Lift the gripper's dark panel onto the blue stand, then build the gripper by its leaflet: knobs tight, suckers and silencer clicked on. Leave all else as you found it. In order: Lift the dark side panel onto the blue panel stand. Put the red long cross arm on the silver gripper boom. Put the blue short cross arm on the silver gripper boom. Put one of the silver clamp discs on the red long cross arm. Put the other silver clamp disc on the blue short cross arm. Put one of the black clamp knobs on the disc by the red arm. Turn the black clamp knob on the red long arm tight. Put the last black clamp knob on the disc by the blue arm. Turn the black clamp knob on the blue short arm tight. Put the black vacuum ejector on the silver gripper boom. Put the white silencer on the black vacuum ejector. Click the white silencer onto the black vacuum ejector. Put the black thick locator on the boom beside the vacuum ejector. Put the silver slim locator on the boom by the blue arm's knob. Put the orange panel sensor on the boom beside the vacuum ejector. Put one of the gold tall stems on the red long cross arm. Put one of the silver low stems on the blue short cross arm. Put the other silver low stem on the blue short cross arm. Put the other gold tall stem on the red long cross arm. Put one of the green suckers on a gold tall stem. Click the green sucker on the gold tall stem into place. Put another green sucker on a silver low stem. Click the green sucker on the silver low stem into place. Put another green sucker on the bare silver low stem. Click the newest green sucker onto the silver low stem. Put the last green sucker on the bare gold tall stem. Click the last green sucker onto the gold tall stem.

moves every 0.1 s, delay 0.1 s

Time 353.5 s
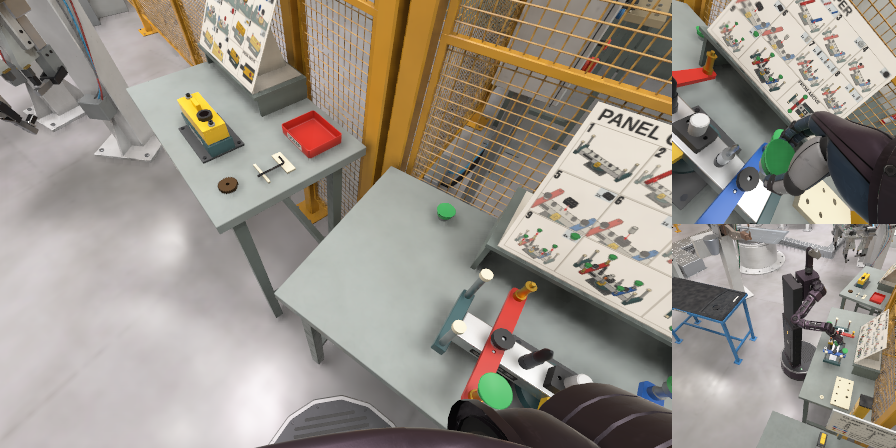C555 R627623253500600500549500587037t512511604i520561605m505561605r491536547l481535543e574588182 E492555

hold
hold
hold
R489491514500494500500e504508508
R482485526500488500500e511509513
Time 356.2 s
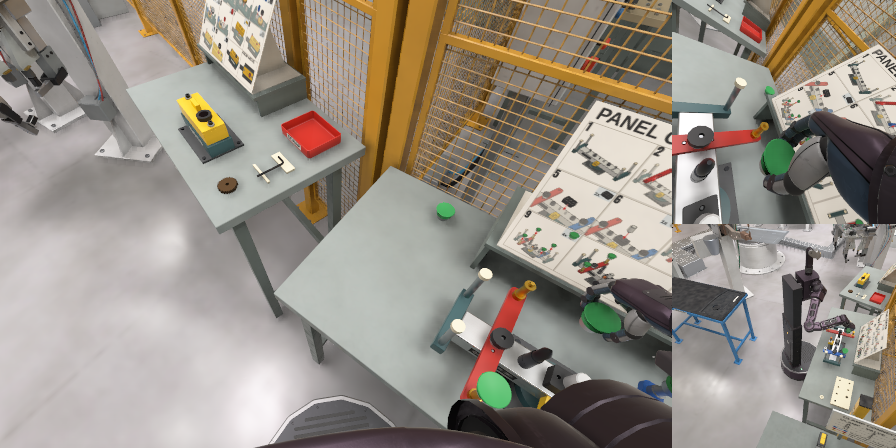C555 R603621290500600500492500600037t512511604i520561605m505561605r491536547l481535543e594590203 E492555

B496504468
B493505452
B491506439
B490508431
B490509427
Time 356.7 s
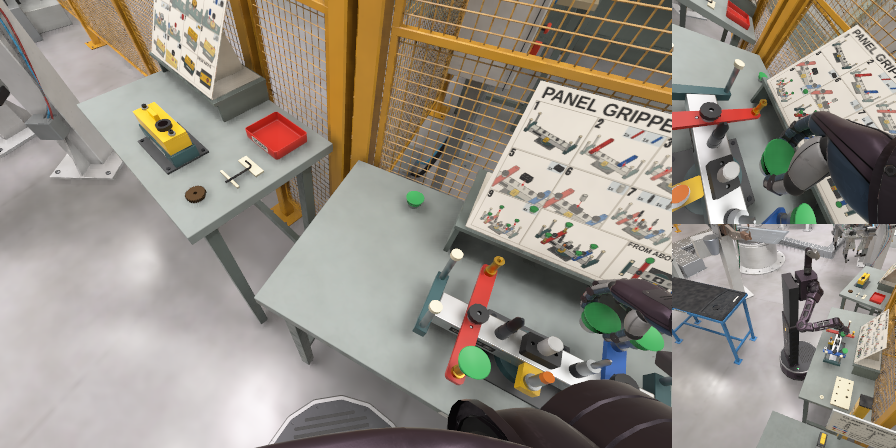C555 R603621290501600500492500600037t512511604i520561605m505561605r491536547l481535543e594590206 E492555

B490508429
R498500502500500500500 B491507434
R499500502 B492506443
B494505456
B496503473
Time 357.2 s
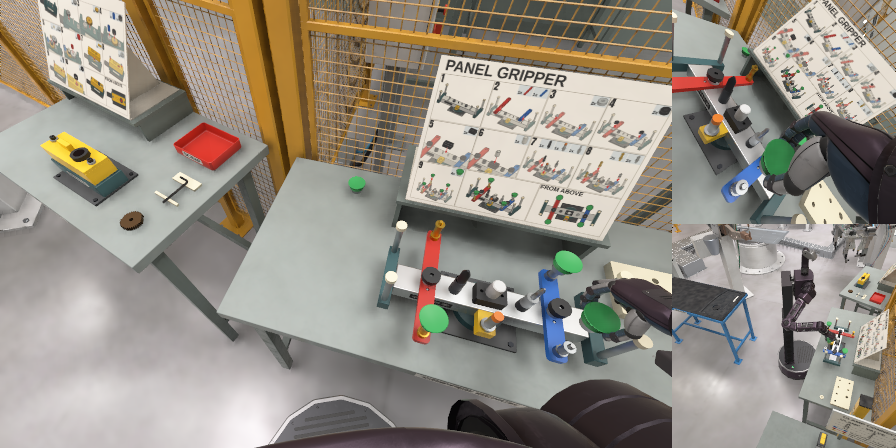C555 R603621290500600500492500600037t512511604i520561605m505561605r491536547l481535543e594590204 E492555

hold
hold
hold
hold
hold
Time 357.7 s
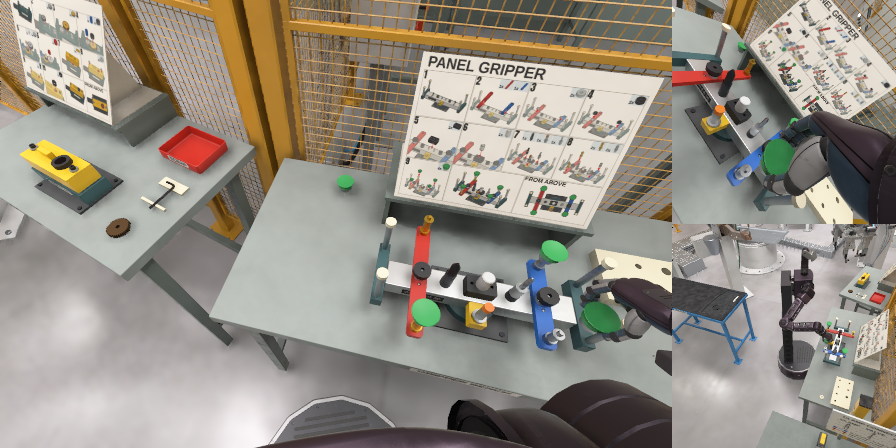C555 R603621290500600500492500600037t512511604i520561605m505561605r491536547l481535543e594590203 E492555

hold
hold
Rt500509499m500498500
hold
hold
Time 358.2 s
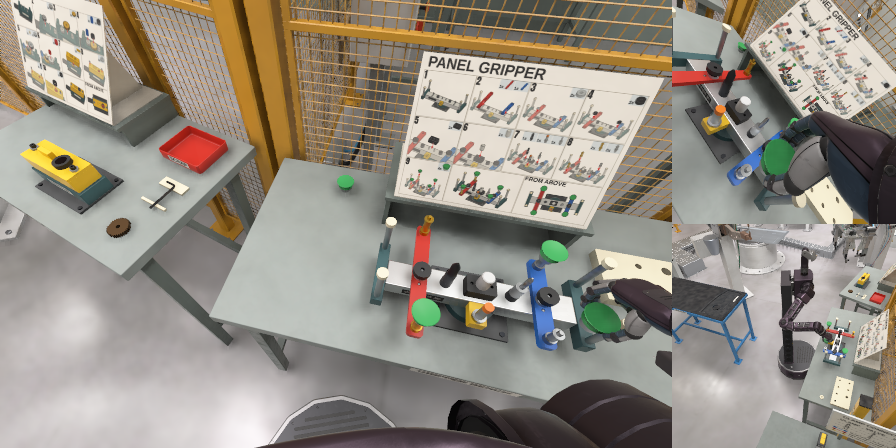C555 R603621290500600500492500600037t512511604i520561605m505561605r491536547l481535543e594590203 E492555

R496513502500498500500
R494525502500497500500
R494531502
R496526502500499500500t502509499m500496499
R498517501500499500500t502511499i500494499
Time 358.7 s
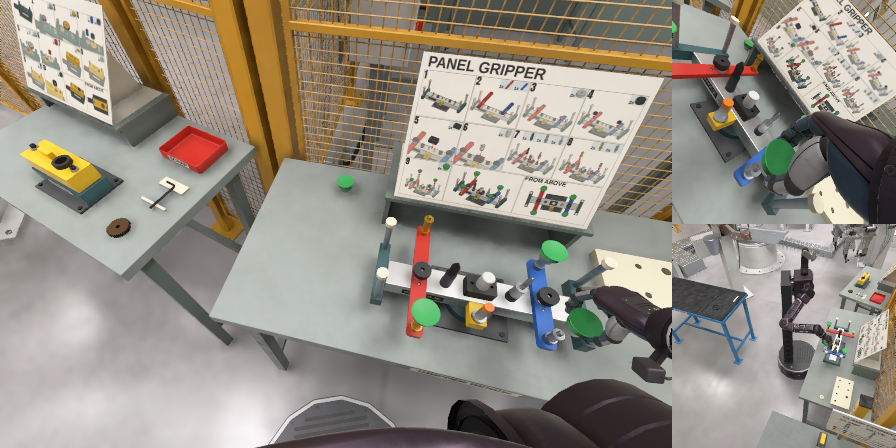C555 R602630290500600500489500599037t512511604i520561605m505561605r491536547l481535543e592593203 E492555

Rm500495499
Rm500496499
hold
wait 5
R499503501
R500507502
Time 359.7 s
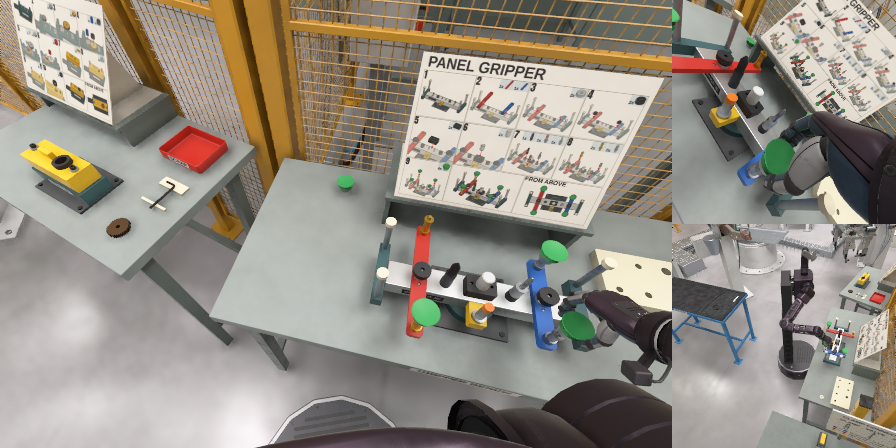C555 R602633290500600500488500599037t512512604i521561605m505561605r491536547l481535543e591594204 E492555

R500506502499500500500
R499503502
hold
hold
hold
R499502501
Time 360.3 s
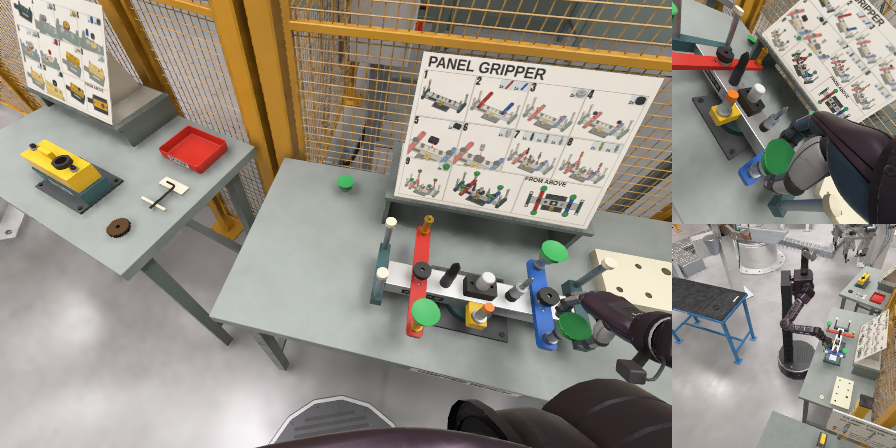C555 R602635291500600499488501599037t512512604i521561605m505561605r491536547l481535543e591595204 E492555

R499504501501500499500
R499506501
R499505501
R499504501
hold
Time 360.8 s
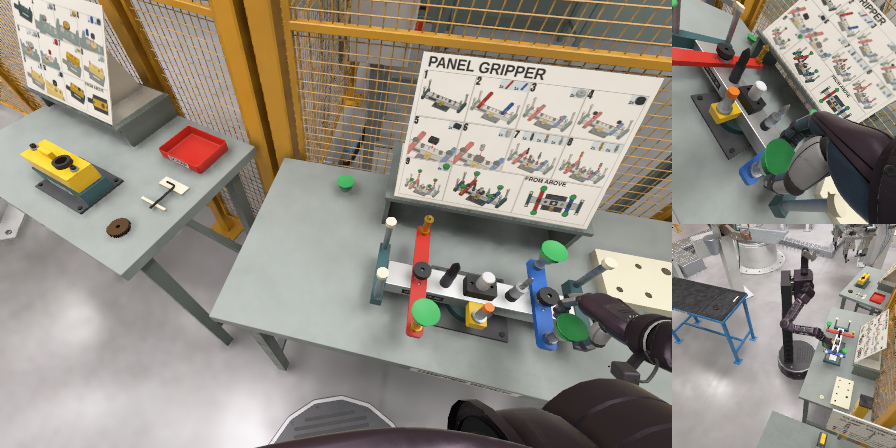C555 R602637291501600500488500599037t512512604i521561605m505561605r491536547l481535543e590596204 E492555

hold
hold
R499502500
R499503500
R499503501
R499501501
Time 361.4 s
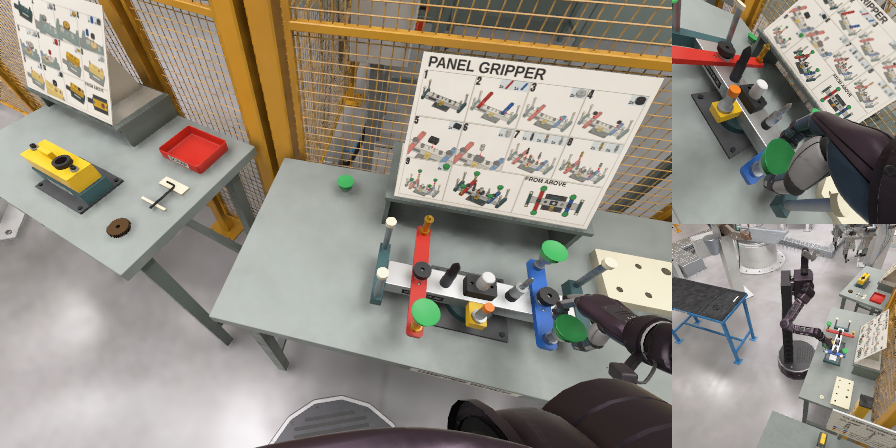C555 R602638291501600500488500599037t512512604i521561605m505561605r491536547l481535543e589596204 E492555

hold
Rt502512499i498493499
hold
Rt501506500i499497500m500498500
R499500501t499500500i501500500m500499500
Rt500498500i501502500m500502500
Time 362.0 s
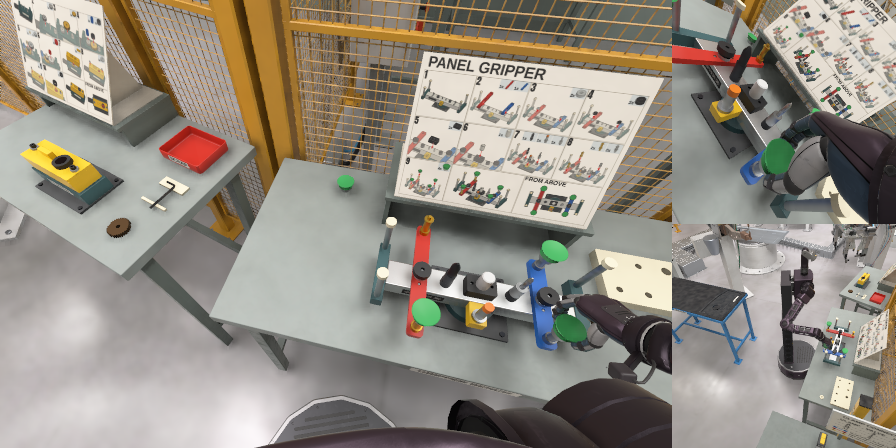C555 R602638291501600500488500599037t513511605i520561605m505561605r491536547l481535543e590596204 E492555

Rt500496500i501504500m500504500
Rt500492500i500511500m500512500r500500501l500500501
Rt500494500m500510500r500497503l501498504
Rt500499500i499506500r500498505l500499503
Rr500499503l501499505
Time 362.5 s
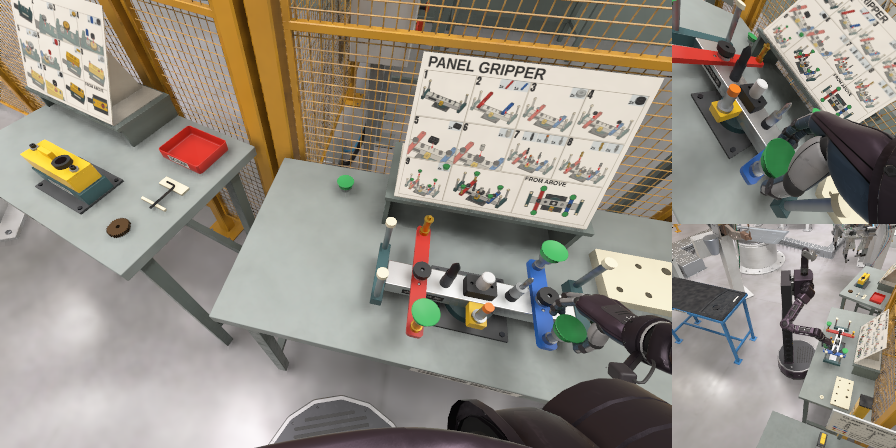C555 R602638291501600500488500599051t513505605i521569606m505569606r491536547l481535543e589596204 E492555

Rr500500502
R499499501r500500502l501499503
R499497500
R498495500r500500502l500500501
R498491499r500500502l500500501
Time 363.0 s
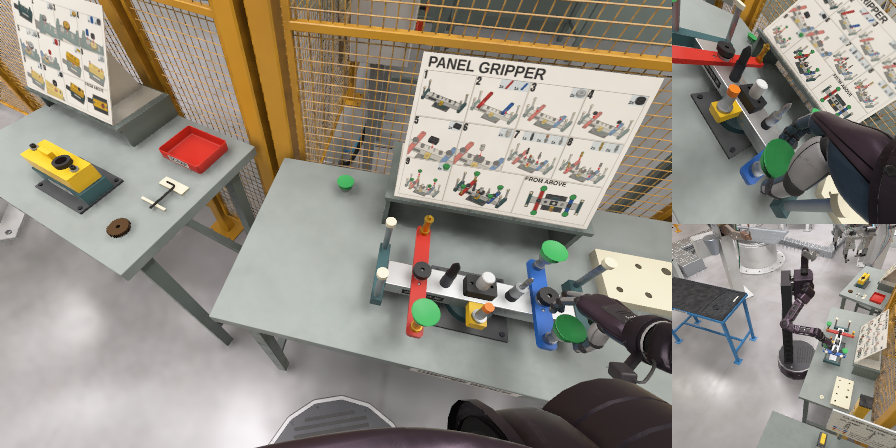C555 R602638291501600500488500599054t513506605i520573606m505573605r492534552l482533549e590596204 E492555

R498485498
R500483491r500500502
R502487480r500500501e488500485
R501495476e481506484
R500502483e484507490
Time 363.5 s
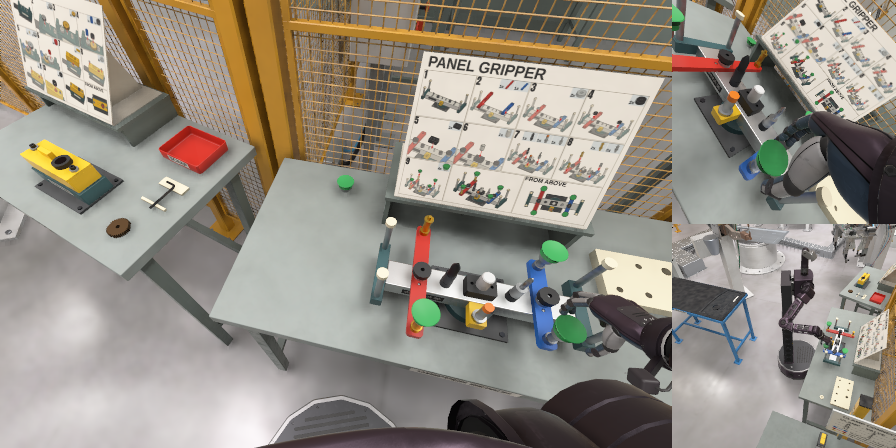C555 R602632287501600500488500599054t513506605i520573606m505573605r492534555l482533550e588594200 E492555

R499507492
R500509499
R500511501
R499512501
R499514500
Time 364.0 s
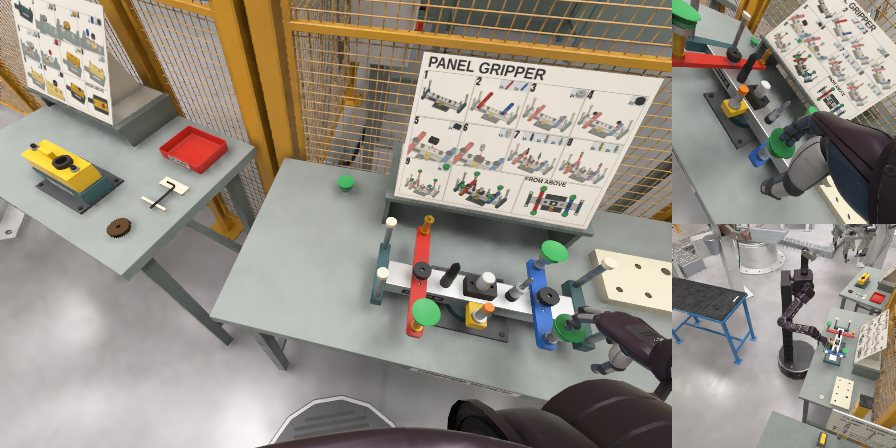C555 R603634283501600501488499599054t513506605i520572606m505572605r492534555l482533550e584596198 E492555

R500513500
R501510500
R501505500
R500499501
R500494503m500501501
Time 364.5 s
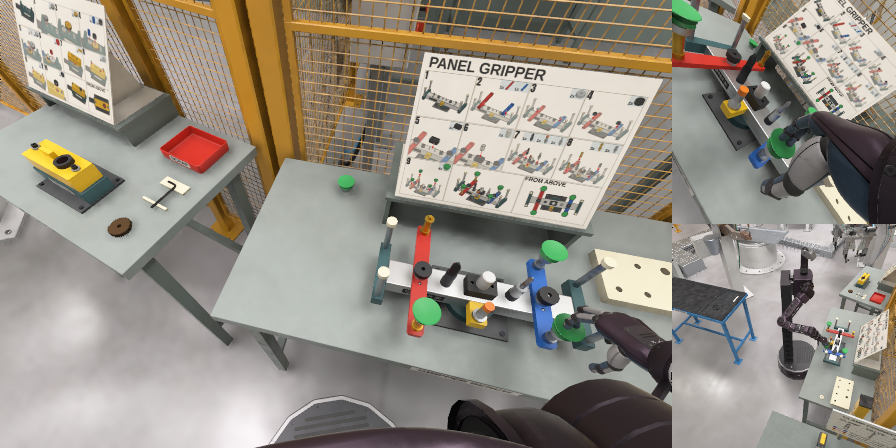C555 R603634283500600503488497599054t513506605i520573605m505572605r492534555l482533550e584597198 E492555

R498492511m500501501
R496494522
R495502525
R497510519
R498514510
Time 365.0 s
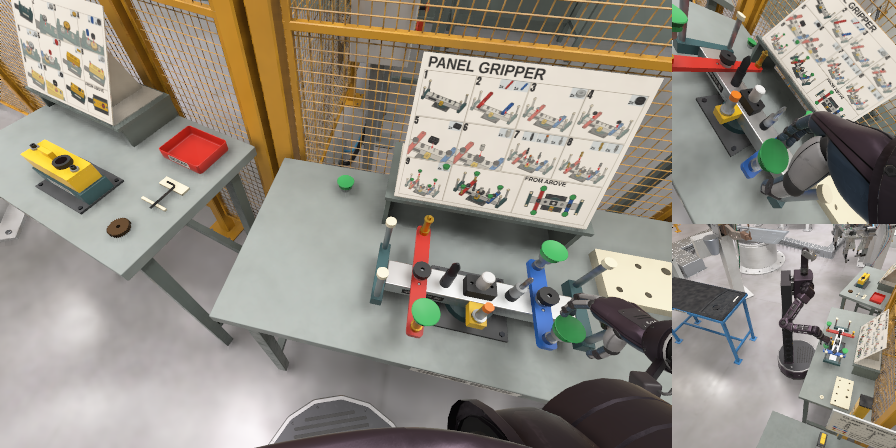C555 R602632289501600500488500599055t513506605i520573606m505573606r492534555l482533550e588597203 E492555

R498513503
R498510500
hold
hold
hold
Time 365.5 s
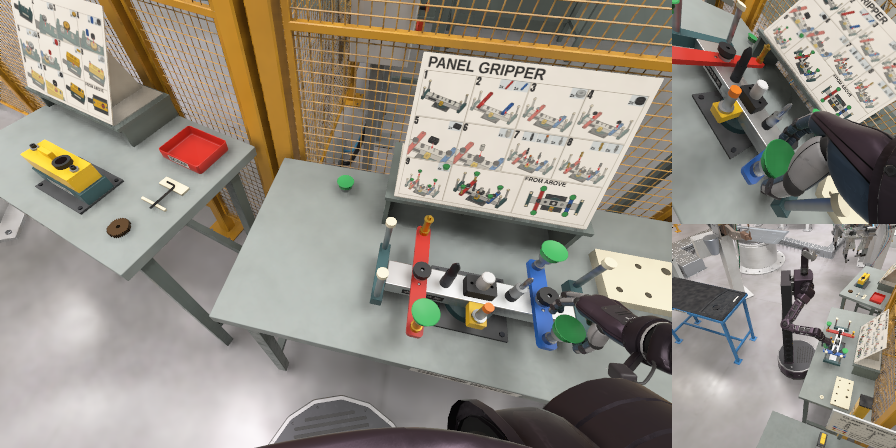C555 R602638291501600500488500599055t513506605i520573606m505573606r492534555l482533550e587599205 E492555

Rt500505500i500496500m500495500
R499500501
Ri500496500m500495500
Rt500504500i500496500m500494500
Rt500504500i500495500m500494500
Rt500504500i500495500m500494500
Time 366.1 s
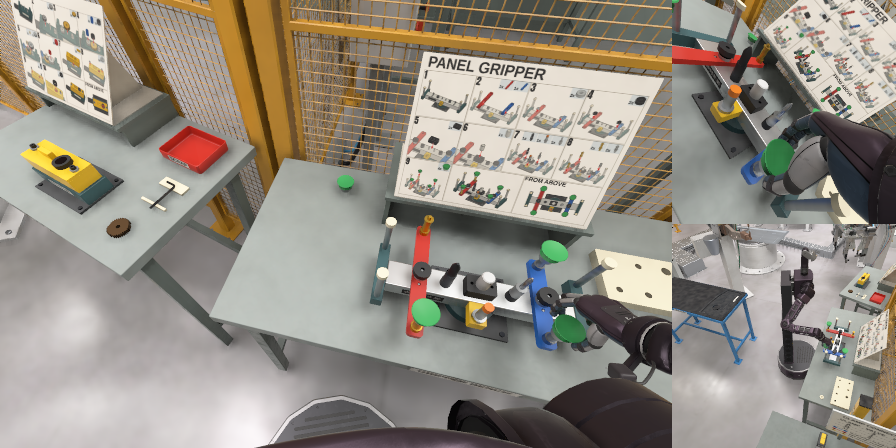C555 R602638291501600500488500599044t513510605i520568606m505567606r492534555l482533550e587599205 E492555

Rt500499500i500494500m500494500
Ri500494500m500499499
Rt500505499i500498499m500498498
Rt501512498i499498499m500497498r500500498l500501498
Rt501516498i499496499m500495499l501500498
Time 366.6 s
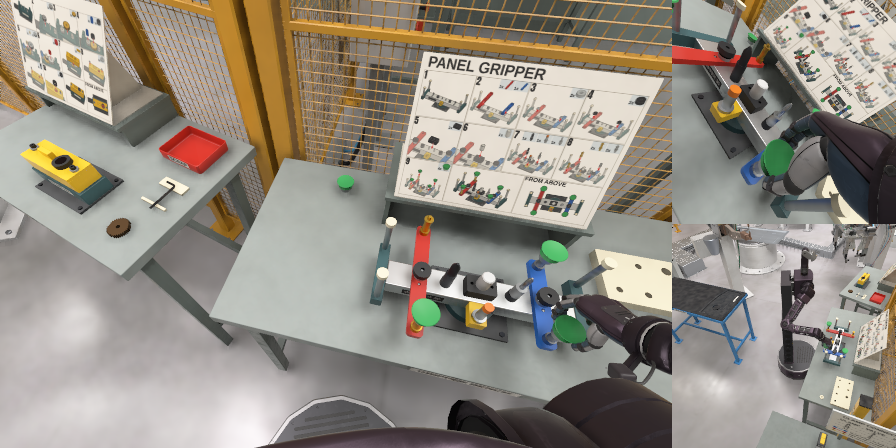C555 R602638291501600500488500599040t513509605i520562606m505562606r492534555l482533550e587599205 E492555

Rt501513498m500494499r500500497l501500498
Ri499493499m500493499l501500498
R499499501r500500498
Rr500500498l500500498
hold
Rr500500498l500500498
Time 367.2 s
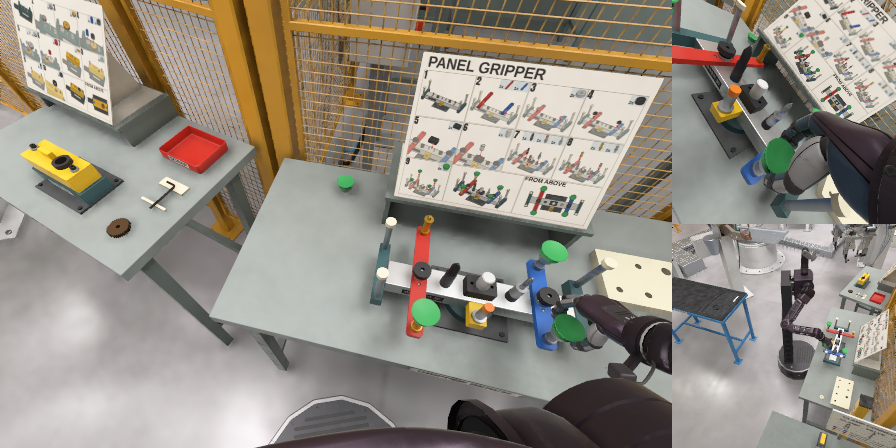C555 R602638291501600500488500599037t513513604i520563605m505562606r492533551l482533546e587599205 E492555

R499498501
R499496500t500513498r500501498l500501498
R499496500
R498497500
R498498501
R499498501i500494499r500501499l500501499
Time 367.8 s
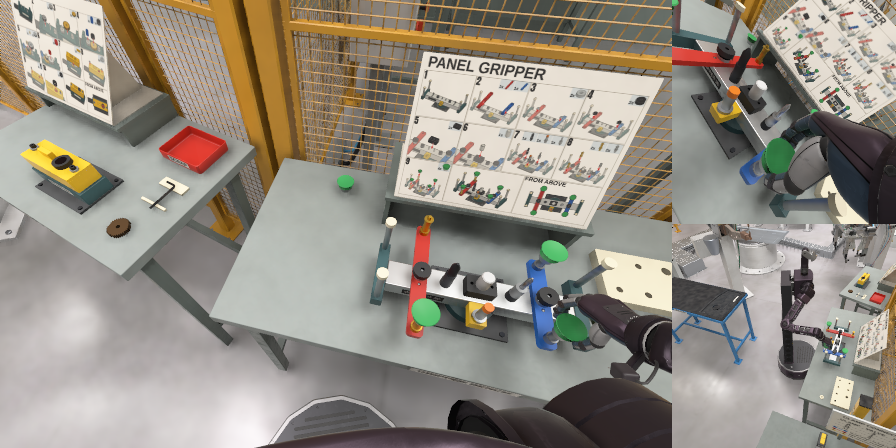C555 R602637291501600500488500599037t513513604i520563605m505562606r492534549l482534544e587599205 E492555

hold
hold
hold
R498502500r499501499
R498505500
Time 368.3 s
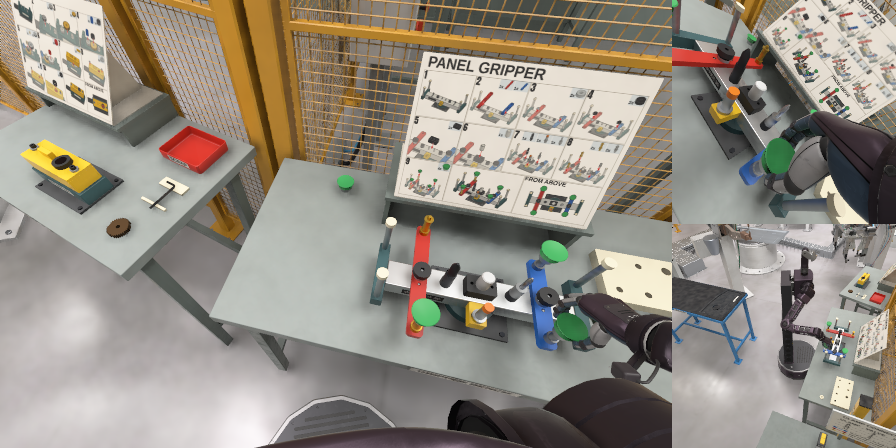C555 R602637291501600500488500599037t512513604i520563605m506562606r492535548l482535543e587599205 E492555

R499505501
hold
R499500501
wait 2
Rt501506499i499497499m500497499
Rt501500500i500499500m500499500
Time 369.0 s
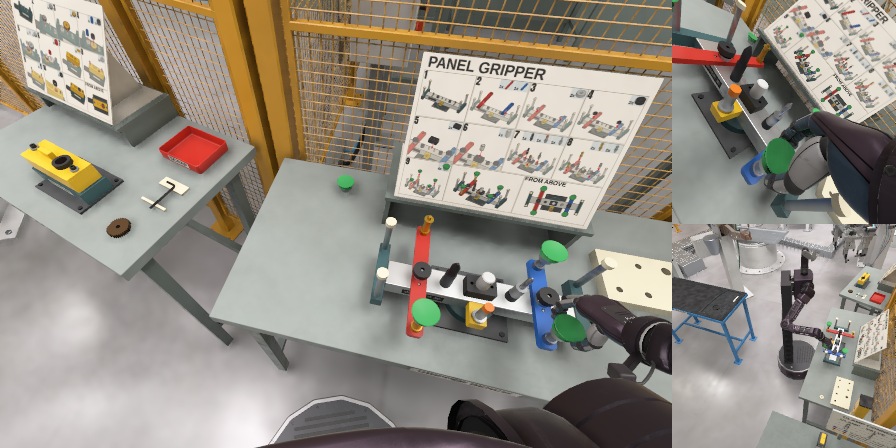C555 R602638291501600500488500599037t512513604i520563605m506562606r491536547l482535543e587599205 E492555

Rt500498500i500502500m500502500
Rt500496500i500505500m500505500
Rt500491500i500512500m500513500r500500501l500500501
Rt500489500i500512500m500513500r501497503l501498502
Rt500494500r500498505l500498504
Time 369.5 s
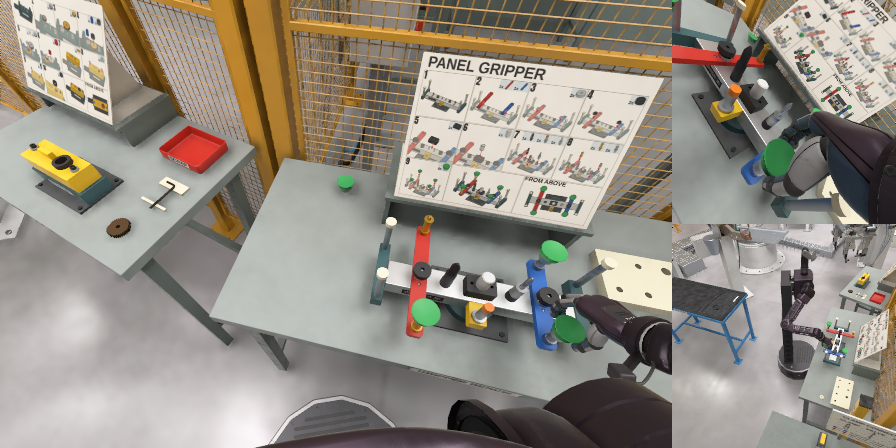C555 R602638291501600500488500599044t513509604i520566605m506566606r491536547l482535543e587599205 E492555

Rr500499503l500499503
Rr500500502l500500502
Rr500500502l500501503
hold
R499499501r500500502l500500501
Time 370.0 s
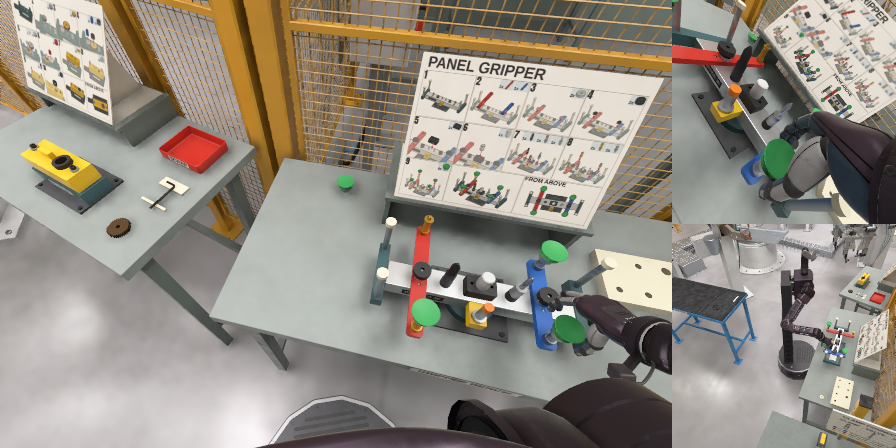C555 R602638291501600500488500599063t513501604i520577605m506577606r492534552l482533547e587599205 E492555

R496489505500499500500r500500502l501500501
R492473511500498500500
R484467522500496500500r500500502
R476475535500493500500l500499501e529487529
R469487545500491500500e531489540
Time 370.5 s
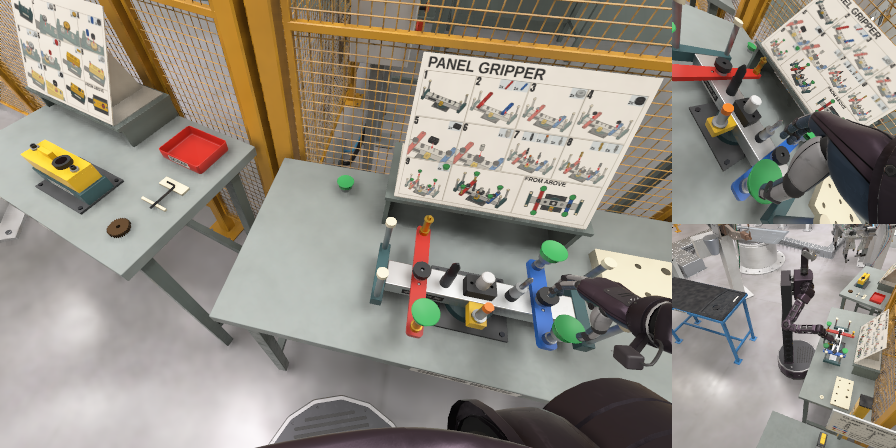C555 R598629297501600500485500599063t513502604i520577605m506577606r492534555l482534549e591597208 E492555

R467494548500491500500
R467497549500491500500
R466499548500491500500
R467502547501491500500
R468507546501491501500
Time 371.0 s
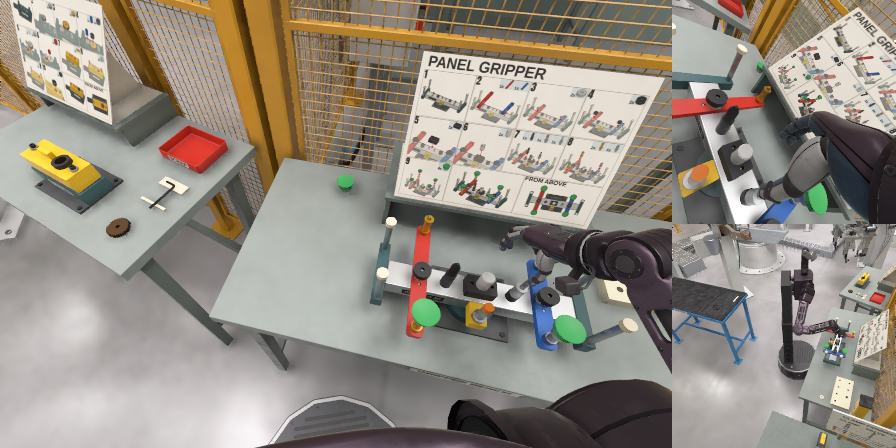C555 R582626319501600499469501595063t513502604i520577605m506577606r492533556l482533550e603594231 E492555

R475508536501492501500
R486505519
hold
hold
hold
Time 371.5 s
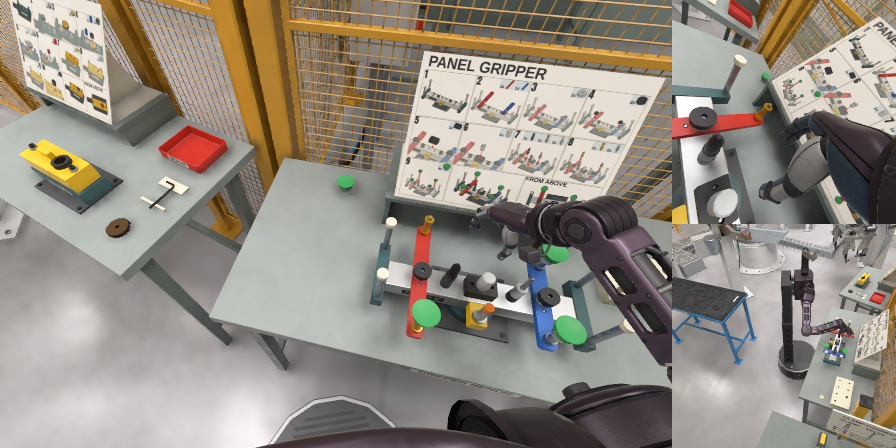C555 R575629330500600500462500592063t513502604i520577605m506577606r492533556l482533550e604593246 E492555

hold
hold
B502503500
B509512500
B519524501
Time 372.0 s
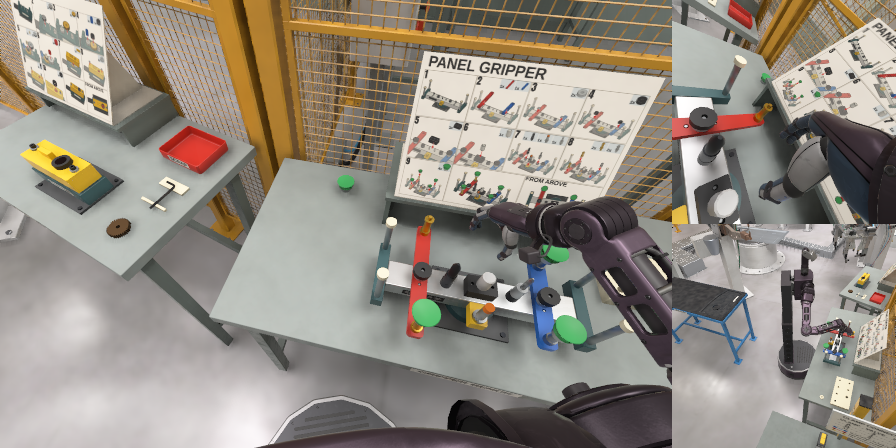C555 R574629330500600501462499592063t513502604i520577605m506577606r492533556l482533550e604593246 E492555

R495499503 B528536501
B534544501
R496500503 B536548501
B535546501
B530540501
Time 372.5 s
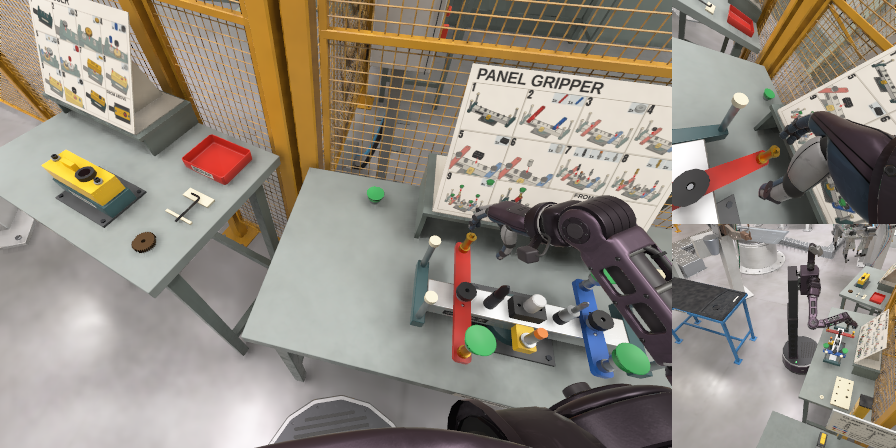C555 R574629330500600500462500592063t513502604i520577605m506577606r492533556l482533550e607593245 E492555

R503500498500500500500 B523531501
B514518501
hold
hold
hold
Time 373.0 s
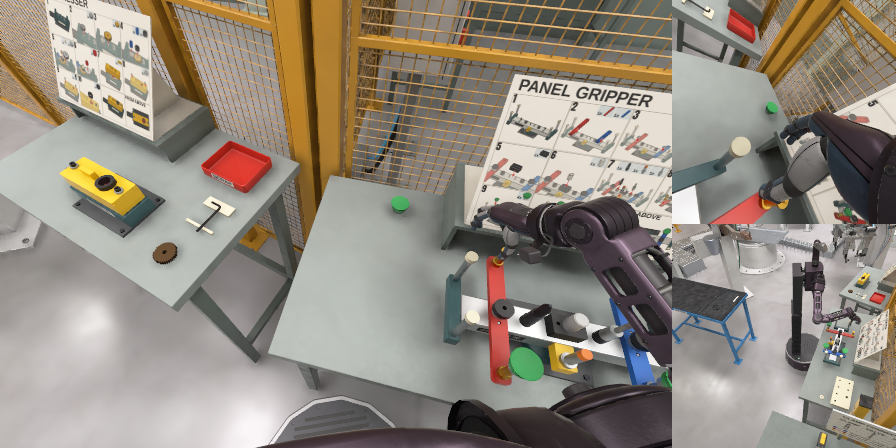C555 R575629330501600500462500592063t513502604i520577605m506577606r492533556l482533550e605593246 E492555

hold
hold
hold
hold
hold
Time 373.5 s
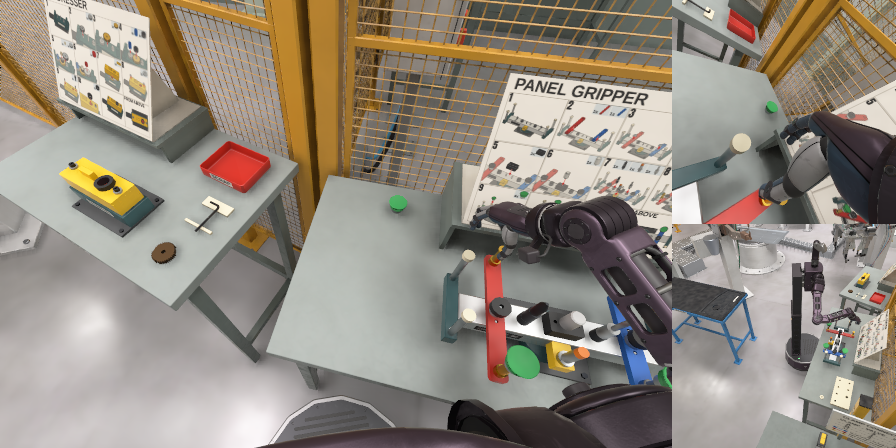C555 R575629330500600500462500592063t513502604i520577605m506577606r492533556l482533550e604593246 E492555

R490484504500501500500t500499500i500501500m500501500
R477471509500503500500e506487521
R464478518500506500500e502490533
R457498524500507500500e492501538
R456514530500508500500e481514540
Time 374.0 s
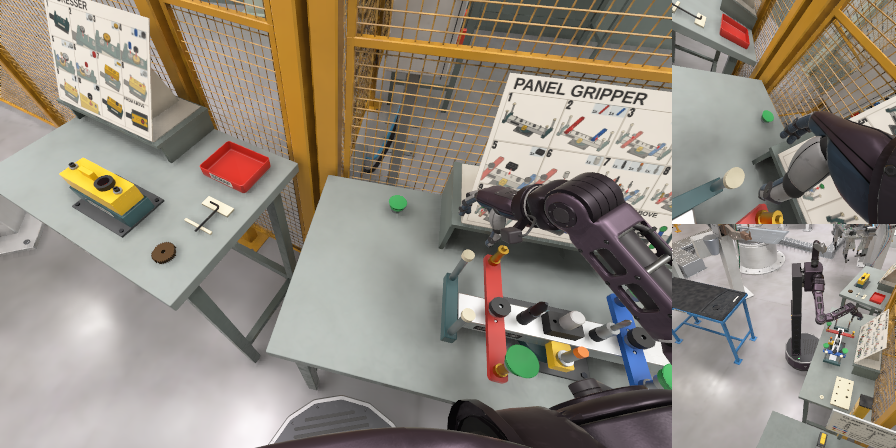C555 R565622335500600500466500594064t513501604i520577605m506578606r492533556l482533550e605590254 E492555

R459522532500508501500e474518539
R465528534500508501500e468523535
R469530537500508500500
R474532540501508500500
R478532542501508500500
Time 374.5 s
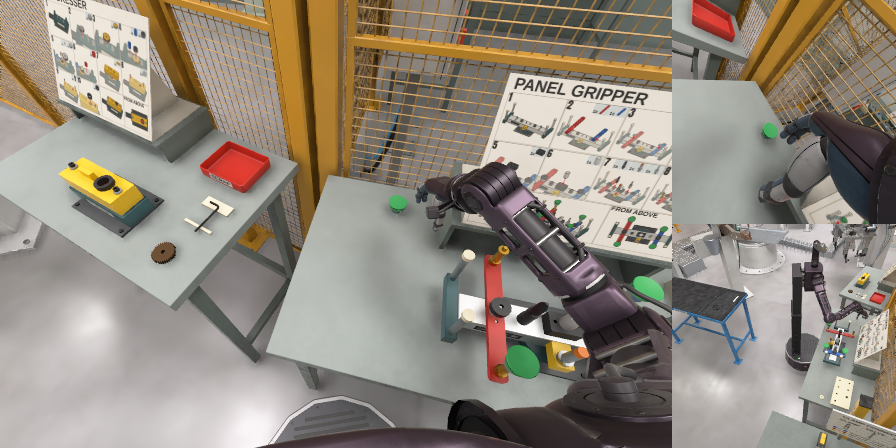C555 R548633351500600499480501598064t513501604i520578605m506578606r492533556l482533550e592599272 E492555

R484532544501507500500
R489532545500507500500
R494532546501507500500
R498532544501507500500
R500535538501506500500
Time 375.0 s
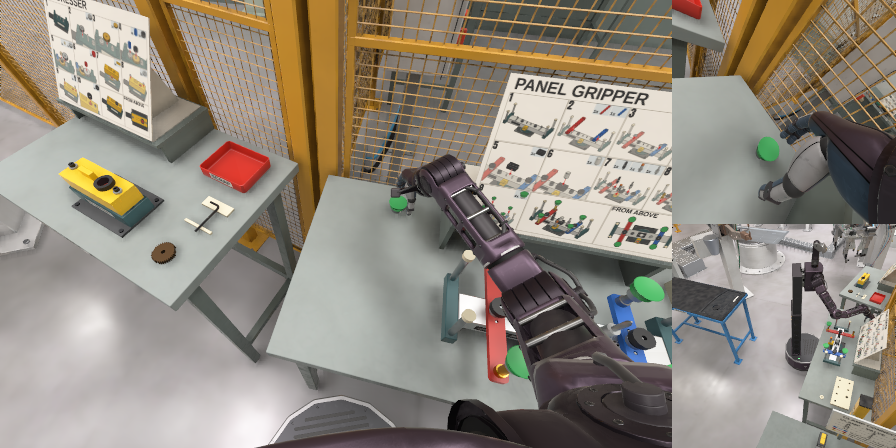C555 R542649374500600500492500600064t513501604i520578605m506578606r492533556l482533550e572605286 E492555

R501534529501505500500
R501523516
R500510505
hold
hold
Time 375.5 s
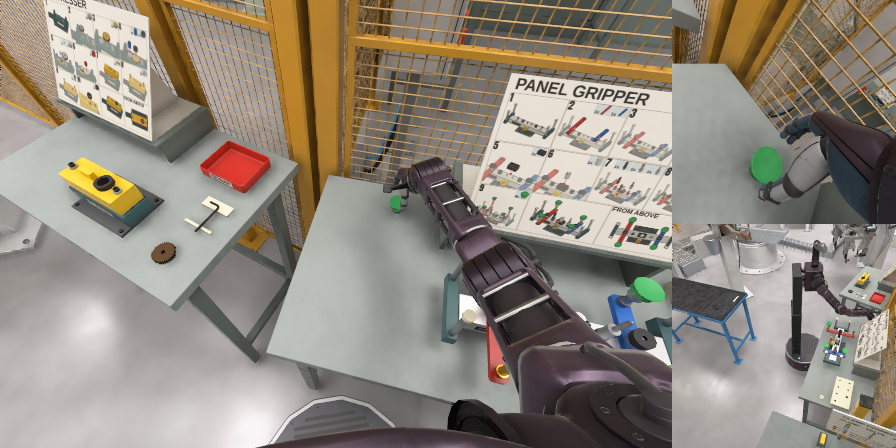C555 R543659384499600500497500600064t513501604i520578605m506578606r492533556l482533550e559602296 E492555

hold
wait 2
R499500499
R499507499500500499500t500506500i500495500m500495500
R498520499
R498524499t500506500i500495500m500495500
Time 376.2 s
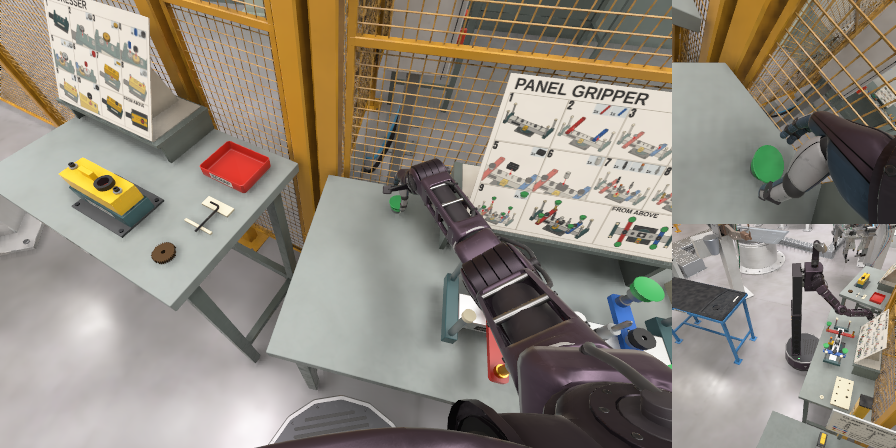C555 R543661384500600500497500600062t513502604i520577605m506577606r492533556l482533550e558602296 E492555

R498515499t500505500i500495500m500495500
Rt500505500i500495500m500495500
R499499499t500505500i500495500m500495500
Rt500505500i500495500m500494500
Rt500504500i500495500m500494500
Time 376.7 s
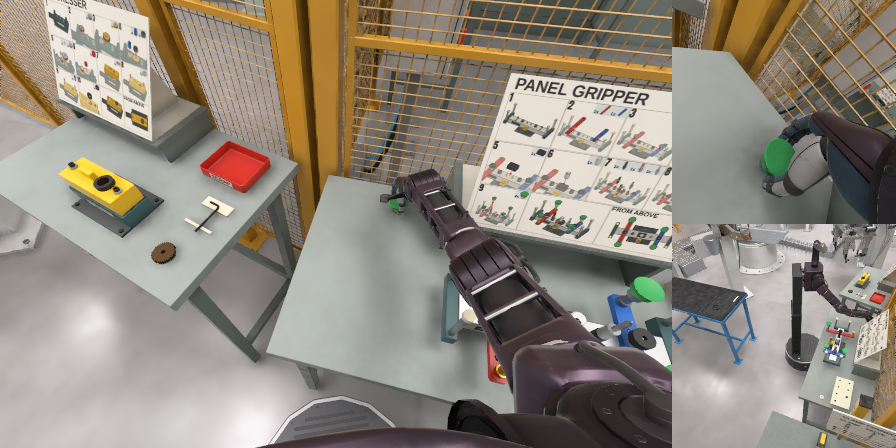C555 R543667384500600500497500600045t513510604i520568605m506569606r492533556l482533550e554602298 E492555

Rt500504500i500495500m500494499
Rt500499500i500499500m500499499
Rt500505500i499498500m500498499r500500499
Rt500510499i499497499m500497499r500500498l501500498
Rt501514498i499495499m500495499r500500497
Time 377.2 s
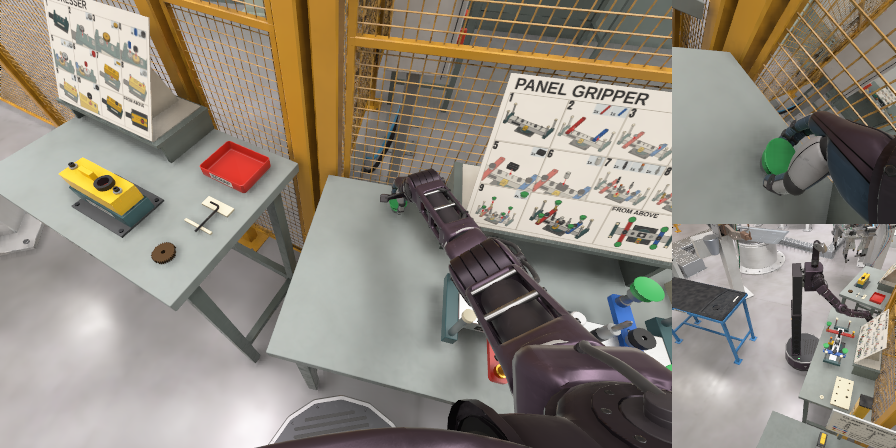C555 R543667384500600500497500600040t513511604i520564606m506564605r492533556l482533550e554602298 E492555

Rt501512498l501500498
Rt501512498i499493499m500493499r500500498l501500498
Rr500500498
Rr500500498l500500498
Ri500493499r500500498l500500498
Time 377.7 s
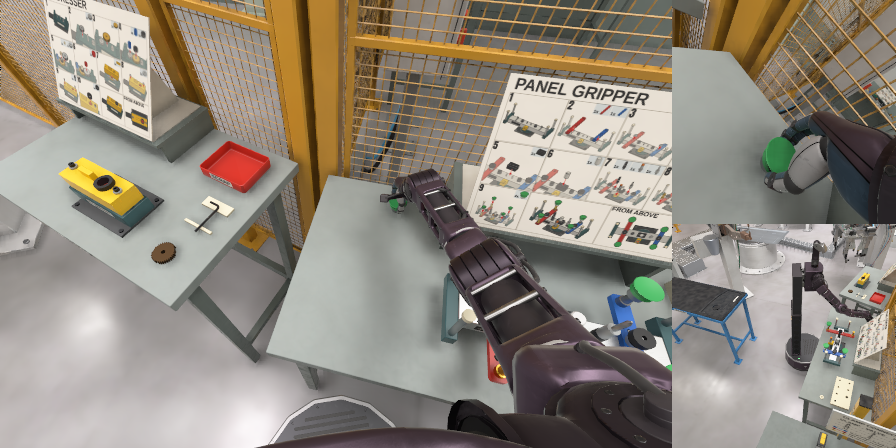C555 R543667384500600500497500600037t513514604i520564605m506564605r492533552l483533547e554602298 E492555

hold
R499499498r500500498l500500498
hold
R500499498
Rr500501499l500501499
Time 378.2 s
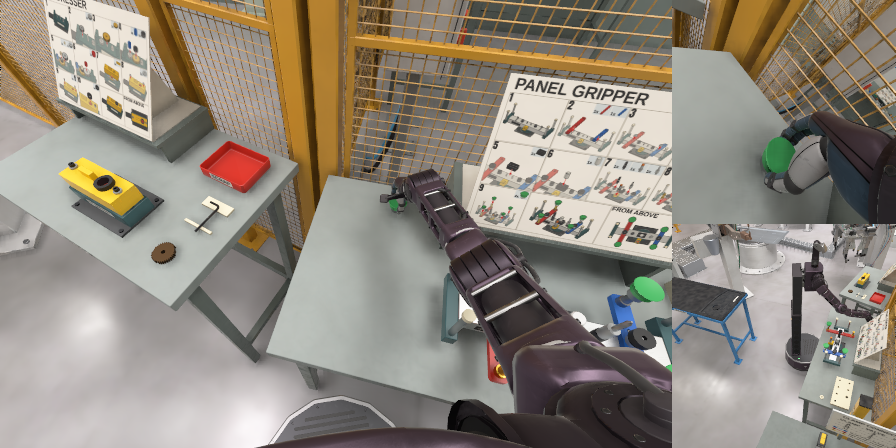C555 R542667384500600500497500600037t513514604i520564605m506564605r492533549l482533544e555602297 E492555

hold
hold
R499476498
R499453496500499500500r500501499l500501499
R501439490500498500500
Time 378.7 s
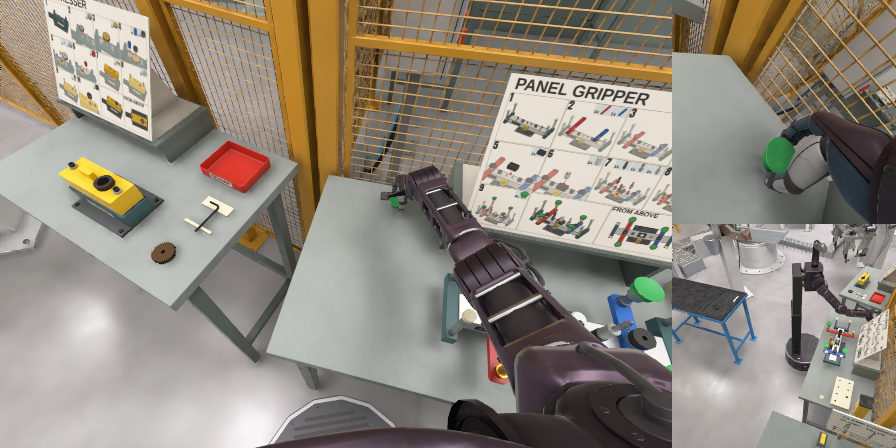C555 R543665383500600500497500600037t513514604i520564605m506563605r492534548l482534544e556603296 E492555

R502440484
R503444476499497500500
R504447469499495500500r499501499e536493485
R508455460499493500500e542491479
R512463454499492500500e546487474
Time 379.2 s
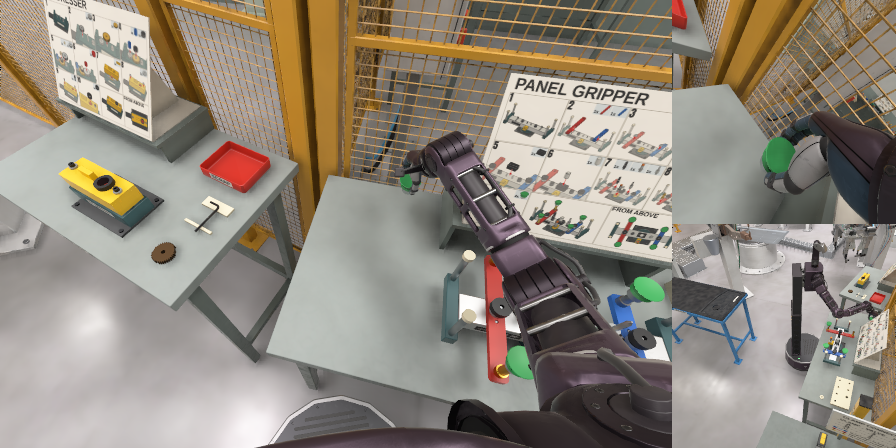C555 R544635373500600500492500600037t513514604i520564605m506563605r492535547l482535543e572602290 E492555

R519474449499490500500e549486466
R525483447499489500500
R531490449499489500500
R536492452499489500500
R542494457499489500500
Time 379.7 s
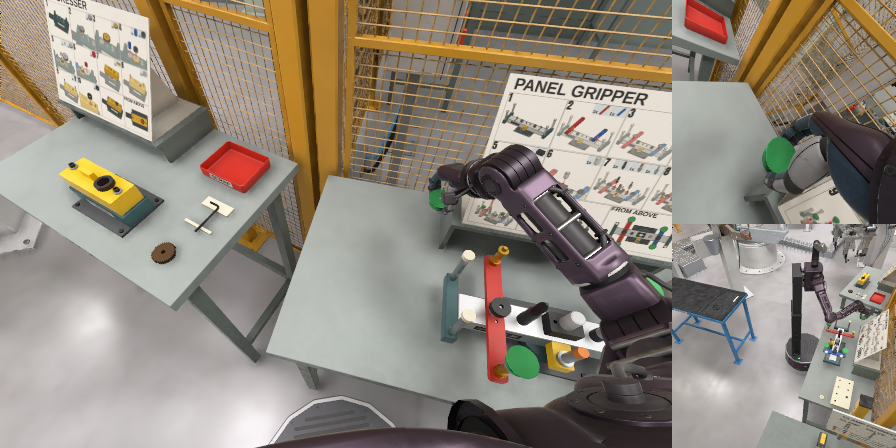C555 R556625350501600500476500597037t513514604i521564605m506563605r491536547l482535543e595595274 E492555

R548495461499489500500
R551497468499489500500e532451459
R551499475499490500500e518471463
R545507482499492500500
R536515488499494500500
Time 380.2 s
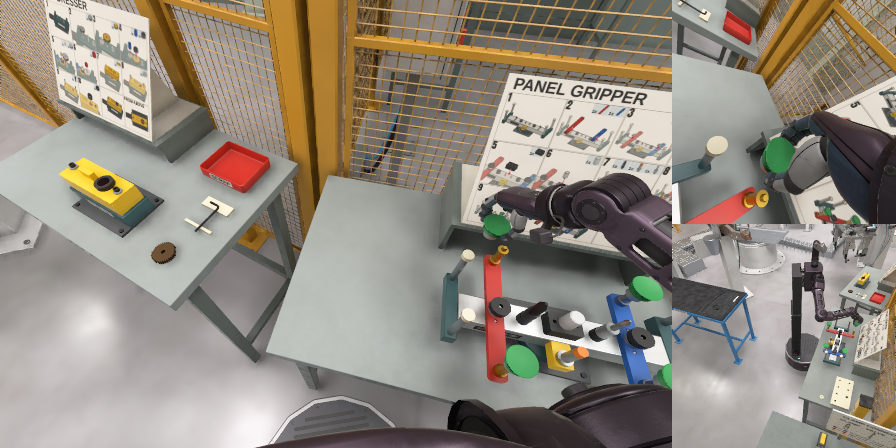C555 R580624334501600500459500591037t513514604i521564605m506563605r491536547l482535543e612575253 E492555

R521513494
hold
hold
hold
R499500499
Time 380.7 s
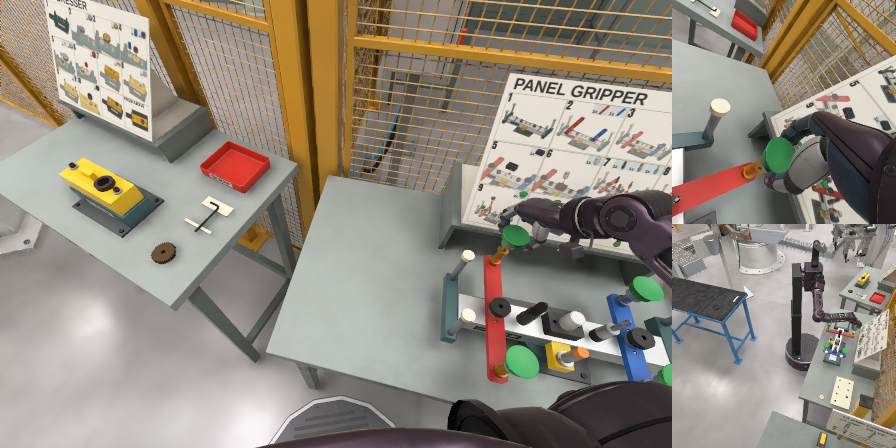C555 R587628332500600499455501590037t513514604i521564605m506563605r491536547l482535543e612576247 E492555

hold
R499501500
R499503500
R499505500501500500500
R499507500
